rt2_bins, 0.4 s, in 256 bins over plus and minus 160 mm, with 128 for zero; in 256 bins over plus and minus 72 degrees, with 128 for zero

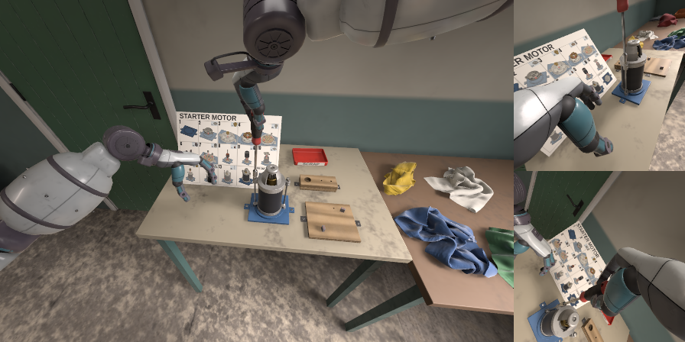R 650 50 373, 13 -17 -98, 88 47 4, 11, tips 23 37 152, 25 82 155, 9 55 79. L 618 244 127, -18 -25 -95, -81 58 0, 84, tips 22 -6 153, 33 -110 155, 9 -110 154. Base. Camera 205 7 610, 73 7 -69, 9 -100 0

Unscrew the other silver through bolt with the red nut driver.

0 127 129 128 129 128 181 254 128 128 128 128 128 128 128 128 128 128 128 128 128 128 128 74 128 128 128 128 128 128 128 128 128 128 128 128
